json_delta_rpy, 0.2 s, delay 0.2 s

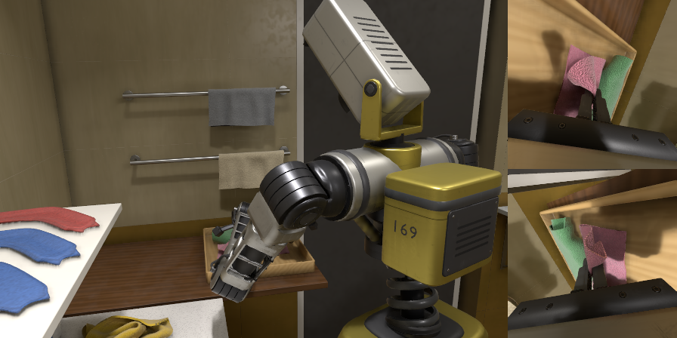R 562 -68 58, 71 -7 -70, -67 24 -70, 5. L 611 60 57, 69 -14 -71, 67 -24 71, 4. Base. Camera -421 558 571, 85 -47 -23, -49 -87 -3

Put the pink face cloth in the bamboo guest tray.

{"right": {"position": {"x": -5.5, "y": 1.7, "z": -6.8}}, "left": {"position": {"x": -3.7, "y": 1.4, "z": -5.8}}}
